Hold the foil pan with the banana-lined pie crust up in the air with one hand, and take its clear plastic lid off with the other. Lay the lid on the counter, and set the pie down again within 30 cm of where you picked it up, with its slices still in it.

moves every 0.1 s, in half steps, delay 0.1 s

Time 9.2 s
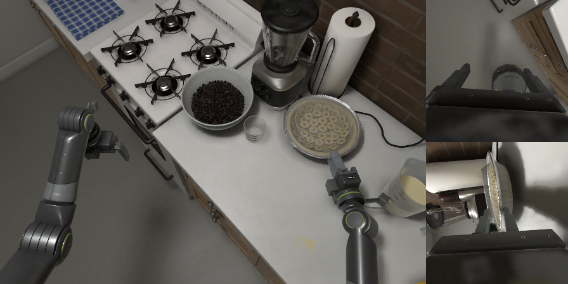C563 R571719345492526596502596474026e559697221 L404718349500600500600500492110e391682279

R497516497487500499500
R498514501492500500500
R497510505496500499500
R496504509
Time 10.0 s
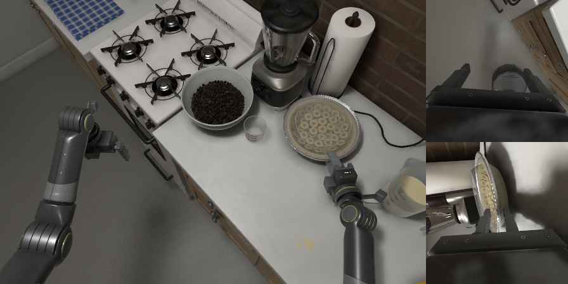C563 R571724348493536593503593465026e558696225 L404718349500600500600500492110e391682279

hold
R498498501500500500474
R499498504
R497496503
hold
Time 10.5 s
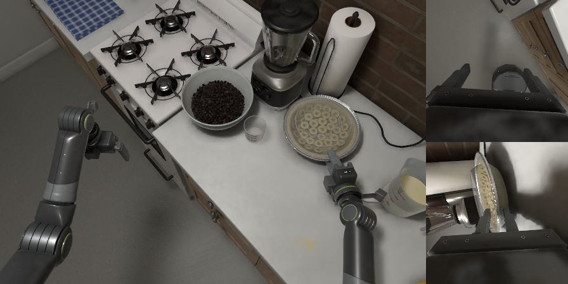C563 R571724348493536593503593465024e558696226 L404717349500600500600500492110e391682279

hold
hold
hold
hold
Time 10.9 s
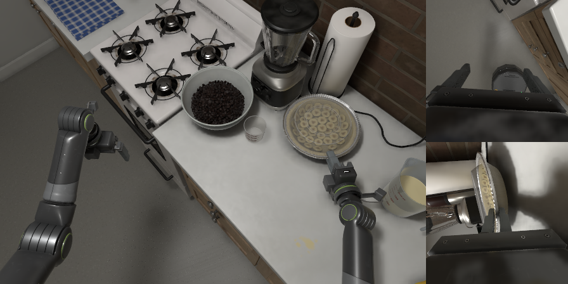C563 R571723349493534594503594466010e558696226 L404717349500600500600500492110e391682279

hold
hold
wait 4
R499490498502498499500
R499478498511498501500
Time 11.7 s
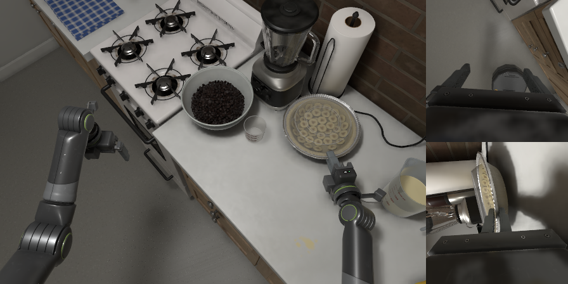C563 R571723348493533594503594467009e558697225 L404717349500600500600500492110e391682279

R498472501517500502500
R498474501519500501500
R497470503521500501500
R496470501521500501500
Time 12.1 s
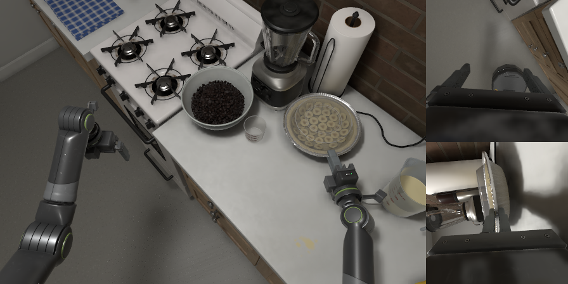C563 R571720349492523597502597477008e558697224 L405718349500600500600500492110e391682279

R495468497521500501500
R497466495521502503500
R496466493523500502500
R497468490521500501500
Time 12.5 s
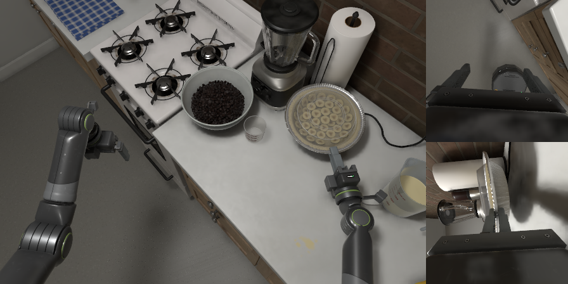C563 R571715349492509599501600491007e557698224 L404718349500600500600500492110e391682279

R498476494513500501500
R497486497506500500500
hold
hold
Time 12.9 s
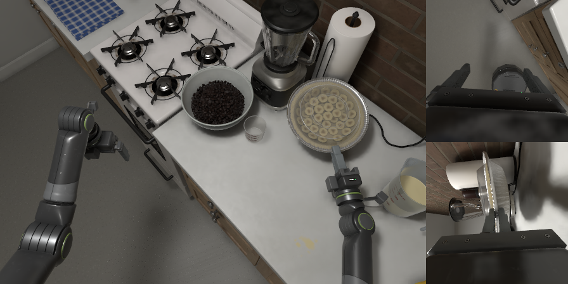C563 R571711348492501600500600499007e557698223 L404718349500600500600500492110e391682279

hold
hold
R495490497504500501500
hold
hold
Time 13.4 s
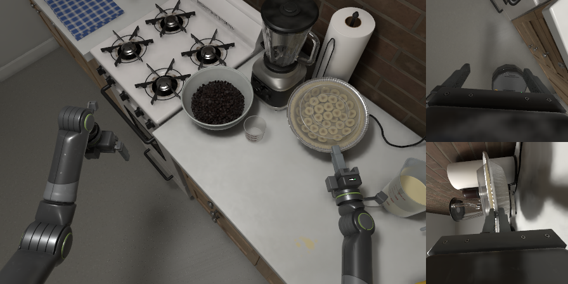C563 R571711348492500600500600500007e557698223 L405717349500600500600500492110e391682279

R495492497
hold
R495492497504500499500
R496488491504498499500 L507496496499502496460
R493480481504494501500 L524494498500504492460
R488470464504488499500 L543490497499506488460
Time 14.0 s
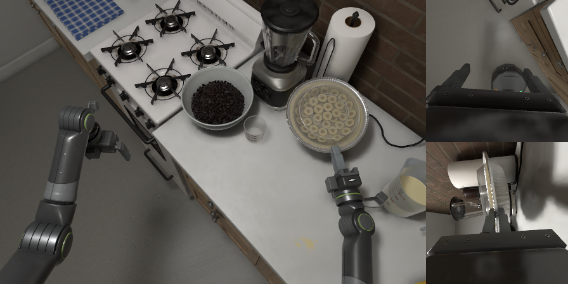C563 R571710347491500600500600500007e557698222 L406717349502600499600498491110e391682279

R479458444504482499500 L559486497497510482500
R467456428502474501500 L571480494496512478460
R455460423502470501500 L575478493496512476470
R447466425504468499500 L577476492496512476500
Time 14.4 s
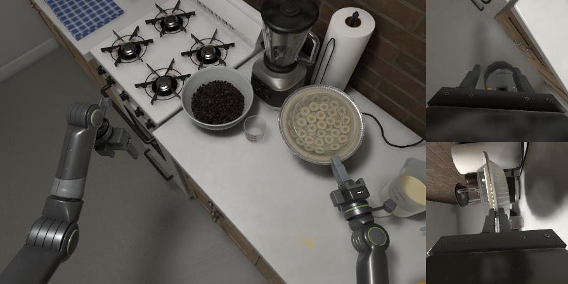C563 R566703335475500597500600500007e564696211 L420714349515599496598485484060e395680281

R440474431504468499500 L578474492494512477500
R436480436504468501500 L578470490494514477500
R433486441504468501500 L577470486494514477500
R429490444502468501500 L575468484494512477500
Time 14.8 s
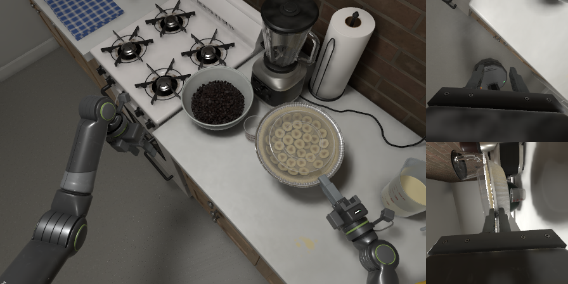C563 R553698320452500588501600500007e569692200 L438708347531594489591467476052e402676284

R428492449502468501500 L572464481494512477500
R426494453504468501500 L571462479494514477500
R421496459504468501500 L569462478494514477500
R425500468502472501500 L563464479494512479500
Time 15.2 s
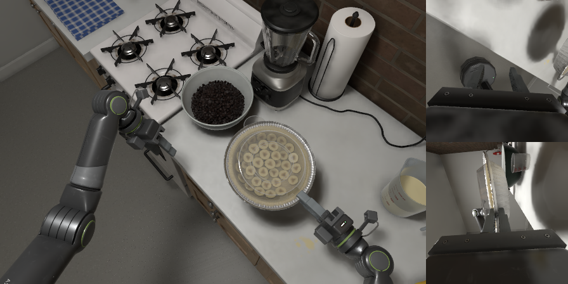C563 R537698309431501573501600501007e568693196 L455701343545587481581451469052e407672285

R434500478503476503500 L555466479493510483500
R451500486503484503500 L542470481494508485500
R467498492503490503500 L531478484497506488500
R480498493502494501500 L516486490498504494500
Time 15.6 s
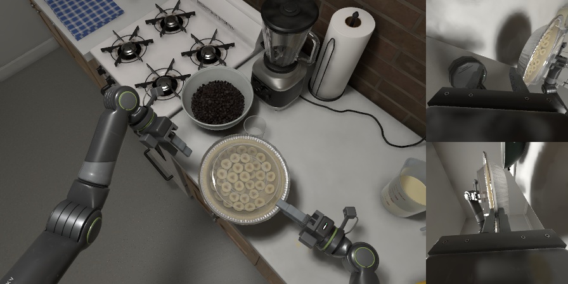C563 R525699306421500561501600501007e563697198 L466695340554580473572440466052e412669286

L505492495
R497496497501500504500
hold
hold
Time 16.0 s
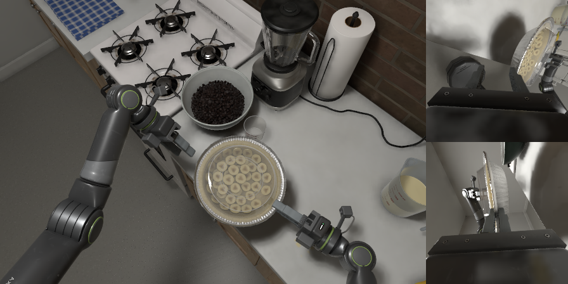C563 R524699305420500559501600500007e562698199 L468693339555579472571438465052e413668287

R498496499501500504500
hold
L494498493
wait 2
L497496497
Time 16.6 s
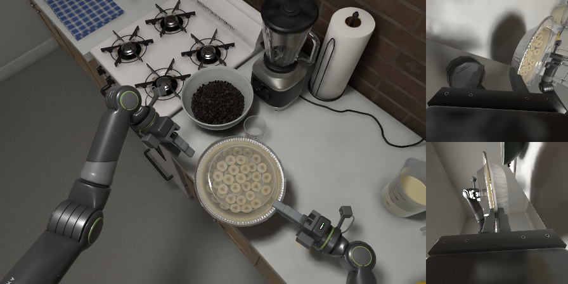C563 R524699305420500559500600500007e562698199 L467693339555579472571438465052e413668286

hold
hold
R497494497499500498500 L504498491502500501500
R497494497496500493500 L514500484505500503500
R497496497494500491500 L520502482505500505500
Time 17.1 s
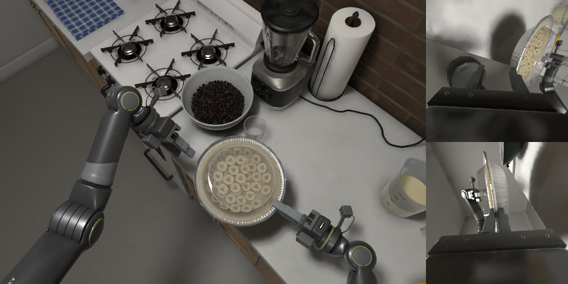C563 R523699305420503559503600498007e563697199 L468693338554580473571439465052e414669286

R499496498494500491500 L522502482506500507500
R498494499497500495500 L522508482
L521518484502500501500
R495496497502500501500 L521518486
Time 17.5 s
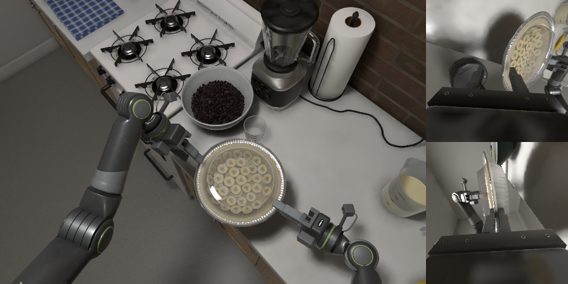C563 R524699305420512559509599493007e565695199 L474695335551582476573443463052e418671283

L521510484
L521504484
L523500484
L519500485
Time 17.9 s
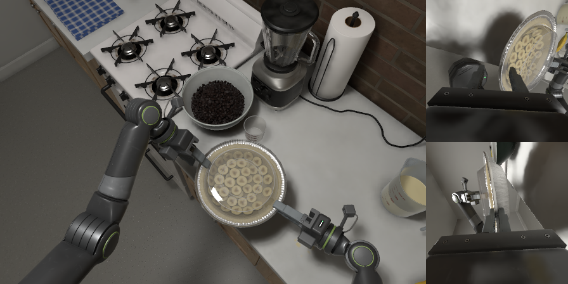C563 R524699305420512559510599493007e566695199 L478698333551583477574444463050e421673281

hold
R487492506
L510498491
hold
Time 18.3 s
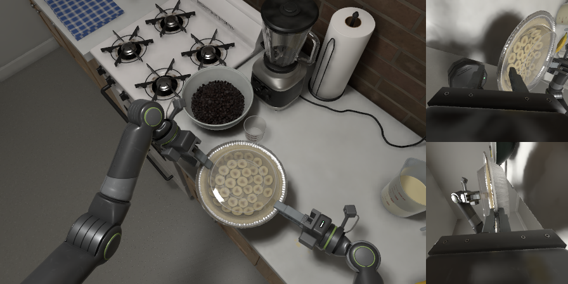C563 R525699305420513559510599493007e566695198 L479698332551583477574444463050e422673280

L508498490499502498497
L505490488
L506478490
L510470489
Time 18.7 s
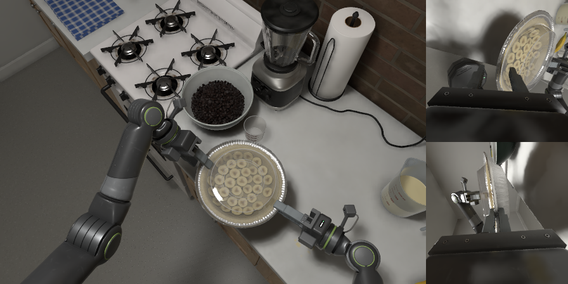C563 R524699305420512559509599493008e566695199 L479697332551583477574444463050e422673280

L515468486
L517472485499502496497
R490496501499500496500 L521476484498502494500
L519482485497502495497
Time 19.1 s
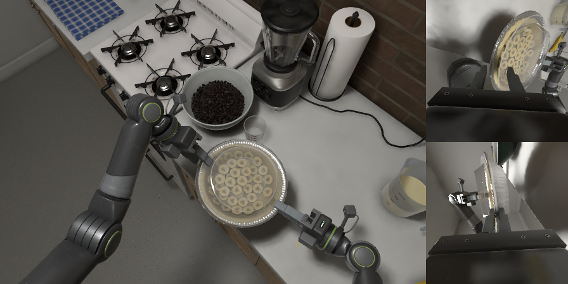C563 R525699305420511559508599493008e565695198 L480691331552583477574444463042e423672281

L517486485496504493500
R486494504 L515490486496502491497
L515496486496502491500
L515498486495502489497
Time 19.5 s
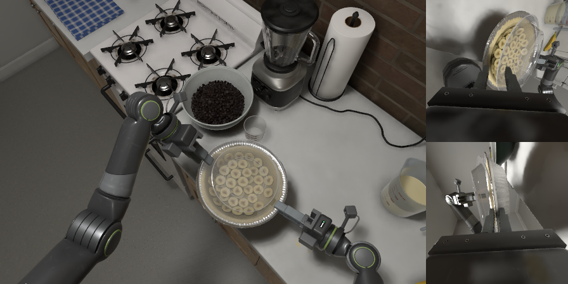C563 R525699305421513560510599492009e566695198 L482689331555580475572440464033e423671282

L515498486492502486500
L515500486491502482497
L515500486489502476500
L513498486487504473497
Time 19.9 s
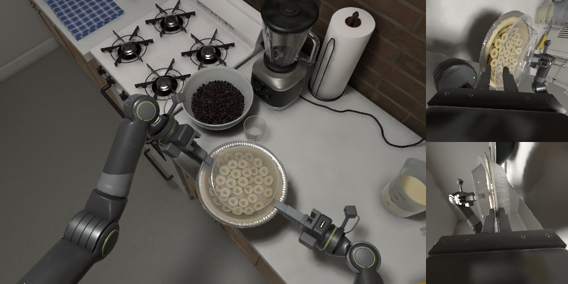C563 R525699304421513560510599492009e566695198 L483689330562573472565431467024e421672282

L513498486484504469500
L510496489486502469497
L504494491486502469500
L500492494486502469497
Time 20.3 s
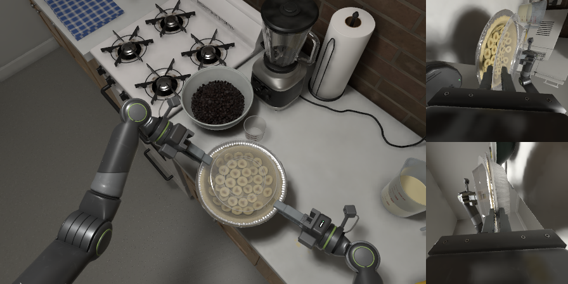C563 R524699305421513560510599492009e566695198 L483689330576555464549416475017e417674282

L500492494486502469500
L498492494486502471497
L497492497487502473500
L497494497491500480497
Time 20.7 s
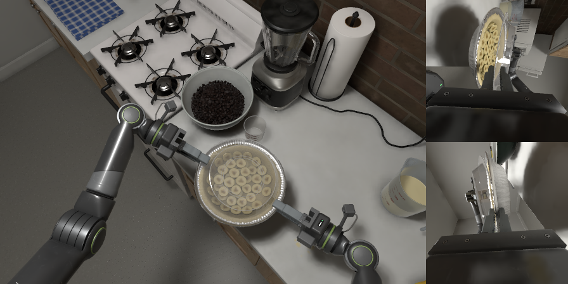C563 R524699305420512559510599493009e565695199 L483688330585533459529406484012e413674282

hold
L499496496499500498497
hold
hold
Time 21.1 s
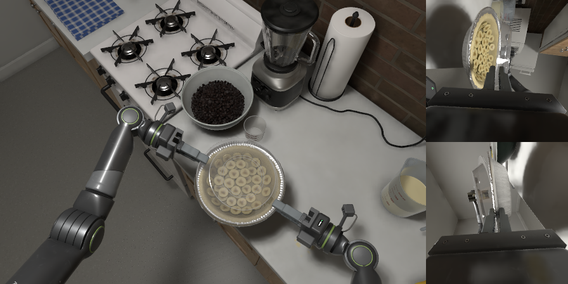C563 R524699305420512559509599492009e565695199 L483687330587526458523404487007e412674283

hold
hold
hold
L493494498499500498500
L484492502498500494500
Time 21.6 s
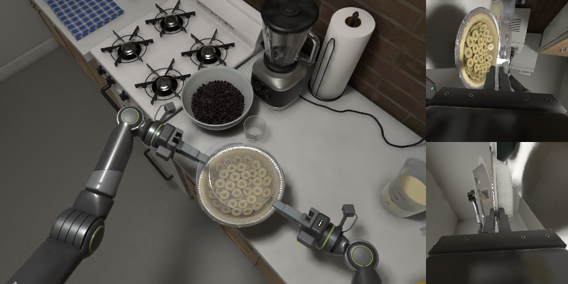C563 R524699305421512559510599492008e565695199 L483687330587526458522403487007e412674283

L475492507497500497500
L470490510498500499497
L473476507499500498500
L478460504
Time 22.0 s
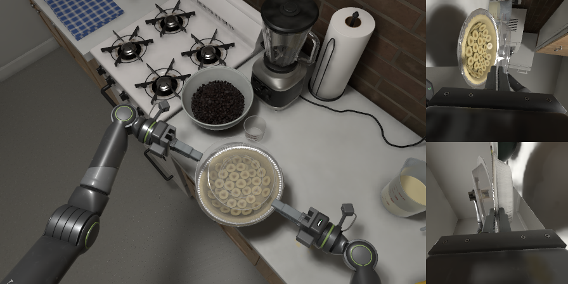C563 R523699305420512559510599493008e565696199 L478686333588522457519403489004e410672285

L485450500
L489446497499500498500
L493460496
hold
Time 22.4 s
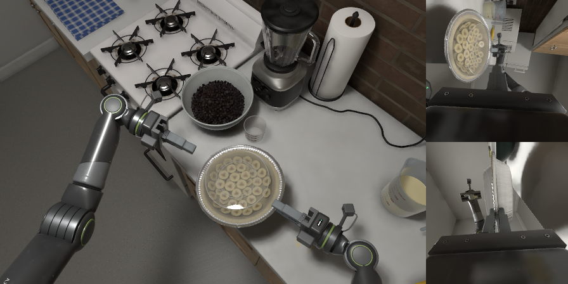C563 R524699305420514559511599492007e565695199 L476676333588522457519402489000e408671286

L497496497
hold
hold
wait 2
R497496497503500505500 L493504498504500507540
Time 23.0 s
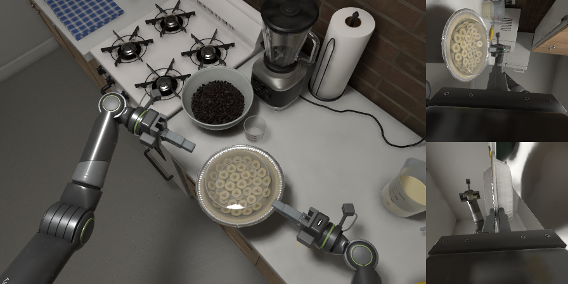C563 R523699305420514559511599492007e565695199 L476675333588521457518402489000e407671286

R498496499506500507500 L490514501506500515540
R498496499506500509500 L486522504509500520540
R498496499507500511500 L485530504513500526540
R497496497509500512500 L483532505514500529540
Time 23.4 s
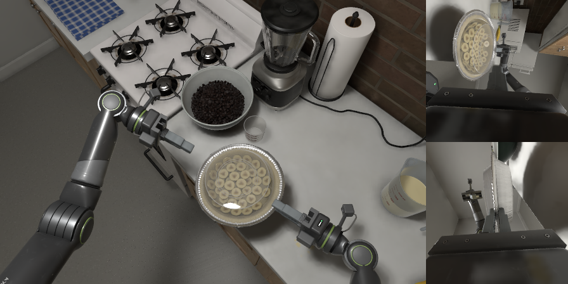C563 R524699305420510559508600494007e565696199 L474678334585532458528405485002e407670287

R497494497509500510500 L484534502514500531536
R497496497506500507500 L486534502514500529500
R497496497503500505500 L486536502514498529500
L486536502516500529500
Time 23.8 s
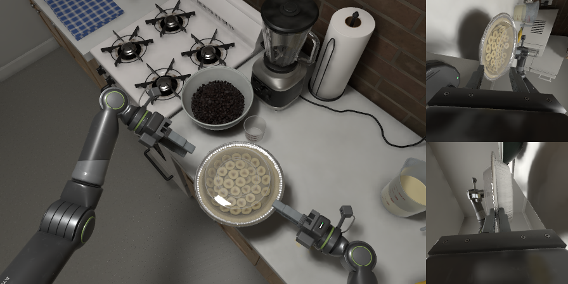C563 R523699305420503560502600499007e563697199 L471686336575554463548416475052e409670287

R498496499503500503500 L490536501516500529500
L498538499514500529500
L503542495513500527500
L512534491509500518500
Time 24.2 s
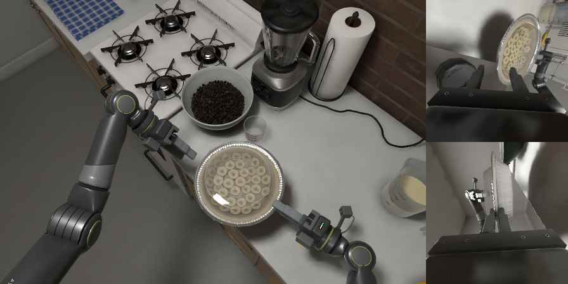C563 R523699305420501560501600499007e562698199 L470695337561573470565432467052e413671285

R497494497 L519522487
L523514484
L521508484
L519502485
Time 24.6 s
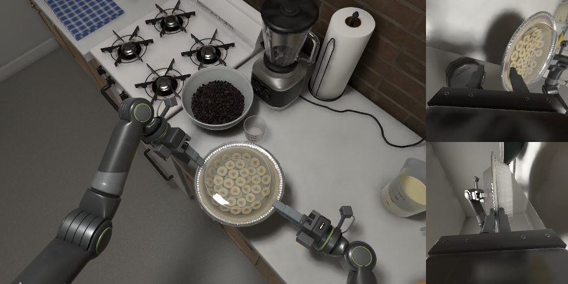C563 R524699305420501560501600499007e562697199 L474701335555579473571439464052e418673282

L517498487
L510496491
hold
hold
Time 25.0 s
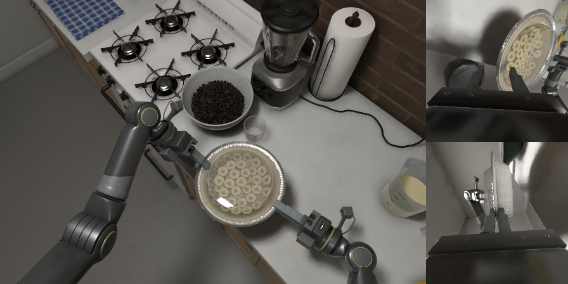C563 R524699305420501560501600499007e563697198 L477701333555579473571439464052e420674281

hold
L506486492500500500497
L510474491
L511468489
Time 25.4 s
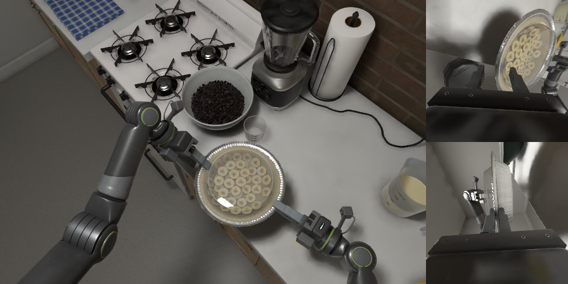C563 R524699305420502560501600499007e563697199 L478700333555579474571439465052e420674281

L511470489
L511474489499500496497
L511478489498502494500
L510484489498502494497
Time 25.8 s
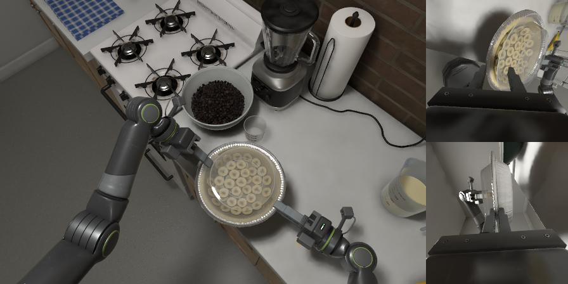C563 R524699305420502560501600499007e563697198 L480694332555579474571439465045e421672281

L508488492497500495500
L508494492496500493497
L506496492496502491500
L506498492495502489497
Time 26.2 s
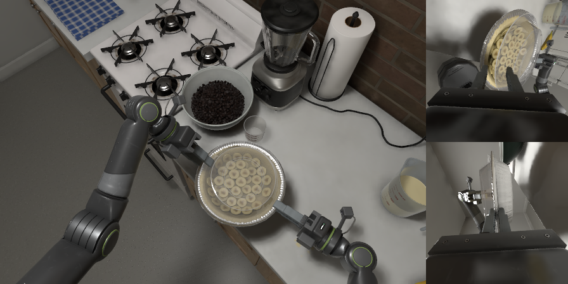C563 R524699305420502560501600499007e563697198 L482692331558576472568435466038e421672281

L506496492494500487500
L504498493491500482497
L504498493489500476500
L502498493489500474497
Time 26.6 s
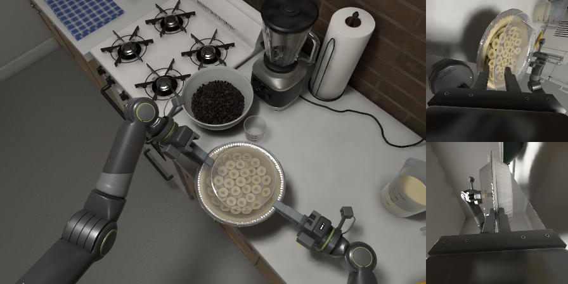C563 R524699305420502560501600499007e563697199 L483692330565569468561427469031e420673282

L500498494487500473500
L497496497486500471497
L495492497486500471500
L493492498486500471497
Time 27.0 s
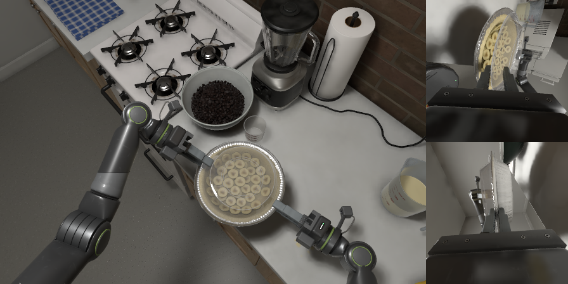C563 R524699305420501560501600499007e562697199 L483692330578550462545413477025e415674282

L491494498486500471500
L492496500489500474497
L492496500490500478500
L495496497494500485497
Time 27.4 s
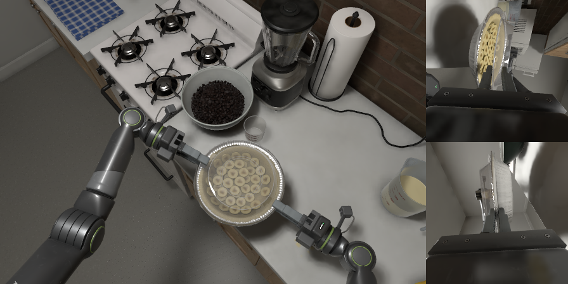C563 R523699305420501560501600499007e562698199 L482691331586528458525404487019e412674283

hold
L497496495500500500497
hold
L497498495500500500497
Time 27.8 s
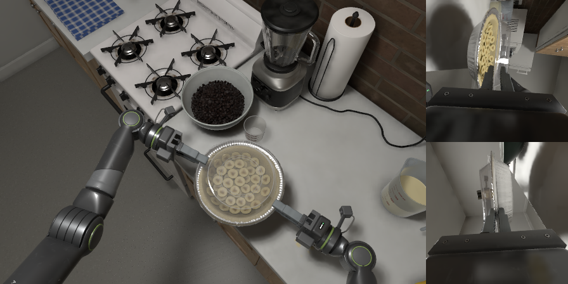C563 R524699305420501560501600499007e562697199 L482691331588521457519402490013e412673284

L495498495
L487494499499502496497
L479492506497502495500
L473490507497500495497
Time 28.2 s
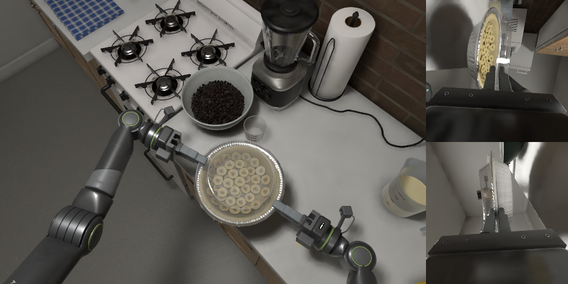C563 R524699305420501560501600499007e562697199 L481691331588520456517402490005e412672285

L471486508
L474474505499500498500
L478458502
L482448501
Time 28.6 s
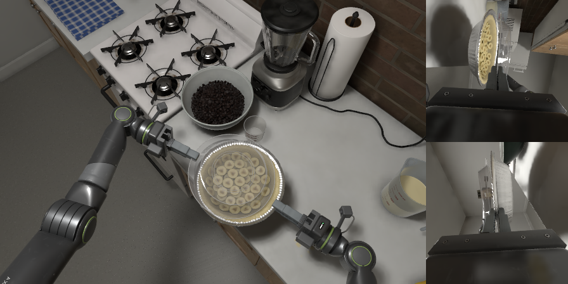C563 R523699305420501560501600499007e562697199 L476688334588517456514401492001e409669287

L485450500
L491468498
L495488497
hold
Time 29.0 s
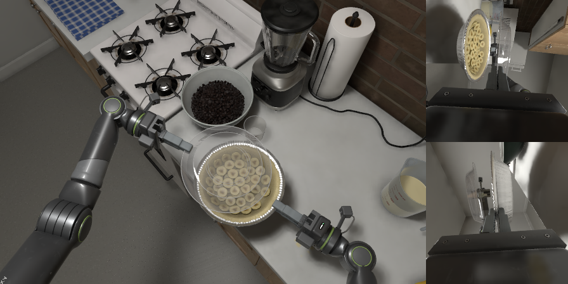C563 R523699305420501560501600499007e562697199 L473679335588517456515401492001e407669287

L497498495
hold
R499496498
R510494499502504501500 L497496495
